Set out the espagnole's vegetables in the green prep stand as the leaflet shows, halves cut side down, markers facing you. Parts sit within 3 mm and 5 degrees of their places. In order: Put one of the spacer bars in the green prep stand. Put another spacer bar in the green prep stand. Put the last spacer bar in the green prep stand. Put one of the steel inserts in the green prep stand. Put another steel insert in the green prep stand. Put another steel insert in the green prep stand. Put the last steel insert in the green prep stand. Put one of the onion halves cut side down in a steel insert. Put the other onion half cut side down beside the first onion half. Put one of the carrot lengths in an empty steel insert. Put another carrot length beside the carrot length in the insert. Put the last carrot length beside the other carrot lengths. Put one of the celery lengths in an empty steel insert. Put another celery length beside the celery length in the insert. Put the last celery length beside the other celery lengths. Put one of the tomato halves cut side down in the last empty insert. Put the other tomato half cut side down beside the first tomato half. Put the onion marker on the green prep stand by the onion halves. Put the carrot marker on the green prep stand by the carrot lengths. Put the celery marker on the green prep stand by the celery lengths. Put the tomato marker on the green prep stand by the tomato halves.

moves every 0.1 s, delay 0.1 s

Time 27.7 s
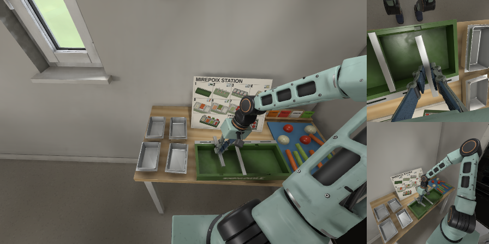C547 R542653349477597502403478492015e583522294

R500512490
R500508497
R501503499499500500500
R500500499
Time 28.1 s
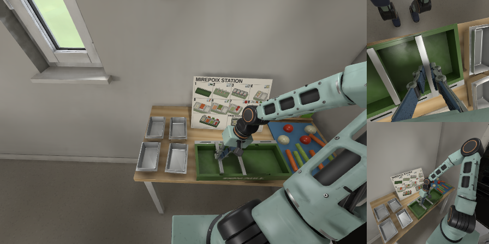C547 R543657344476597503403476498015e583521292

hold
hold
R501502500
R501504500
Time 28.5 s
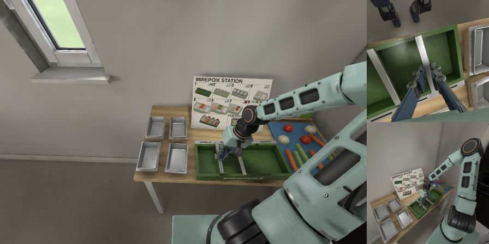C547 R543657344476597502403476498015e583521292

R500506501
R500505500
R500503498
R500501497
